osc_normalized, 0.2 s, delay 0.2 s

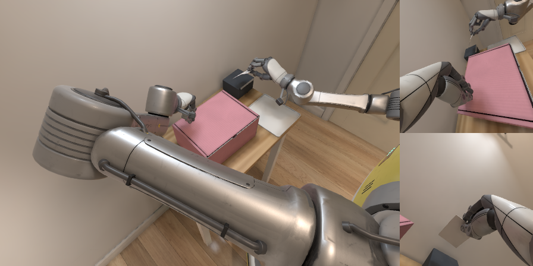R 667 -294 208, 86 0 -51, 51 0 86, 0, tips 18 48 132, 25 61 135, 7 60 134, -11 47 60. L 659 74 216, 0 -1 -100, -46 89 -1, 0, tips 17 -44 134, 25 -55 135, 7 -54 135, -11 -56 131. Base. Camera 201 370 860, 48 -35 -81, -68 -73 -9

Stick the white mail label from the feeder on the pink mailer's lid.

[-0.057, 0.251, 0.062, 0.000, 0.029, -0.010, 1.00, 0.000, -0.001, 0.006, 0.000, 0.000, 0.000, 0.000, 0.000, 0.000, 0.000, 0.000, 0.000, -0.001, 0.005, 0.001, 0.000, 0.000, 0.000, 1.00, 0.000, 0.000, 0.000, 0.000, 0.000, 0.000, 0.000, 0.000, 0.000, 0.000, 0.000, 0.000, 0.000, 0.000, 0.000]
